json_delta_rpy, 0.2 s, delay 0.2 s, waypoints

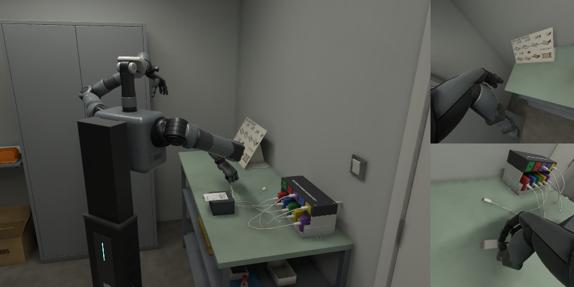R 582 -249 906, 34 6 -94, -27 -95 -16, 0, tips 17 37 107, 24 52 108, 6 44 69, -13 41 61. L 521 207 1385, 0 0 -100, -100 0 0, 96, tips 17 13 122, 29 -106 123, 6 -107 125, -18 -107 121. Base. Camera -961 -962 1668, 84 45 -30, 47 -88 1

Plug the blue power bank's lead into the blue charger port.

{"right": {"position": {"x": -25.8, "y": -36.6, "z": 20.0}, "rotation": {"roll": 0.4, "pitch": 0.4, "yaw": -6.0}, "thumb": {"thumb_x": 0.8, "thumb_y": 3.4, "thumb_z": -1.8}, "index": {"index_x": 0.1, "index_y": -2.5, "index_z": -1.7}, "middle": {"middle_x": 0.0, "middle_y": 0.0, "middle_z": -0.1}, "ring": {"ring_x": 0.0, "ring_y": 0.0, "ring_z": 0.2}}, "left": {"position": {"x": 0.0, "y": -0.9, "z": 0.2}}}
